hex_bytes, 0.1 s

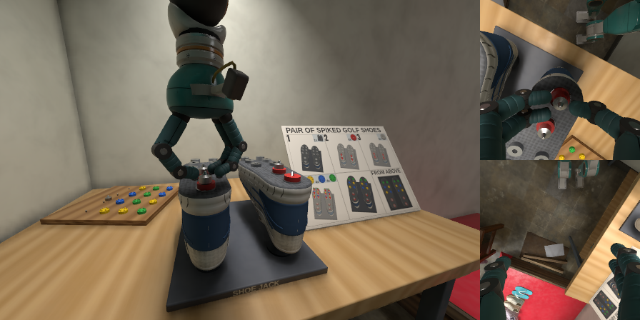R 325 -91 12, 0 100 0, -69 0 72, 126, tips 0 -75 146, 12 74 147, -12 74 147. L -51 71 230, 0 100 0, -79 0 -61, 20, tips 0 19 130, 12 -18 131, -12 -18 131. Base. Head 46 11. Camera 256, 0 19 98, 100 0 0

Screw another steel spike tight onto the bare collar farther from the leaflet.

8008008008008008000008008008008008008008008008008017FB8108087FD531D88800800800800800800800800800800800800800800
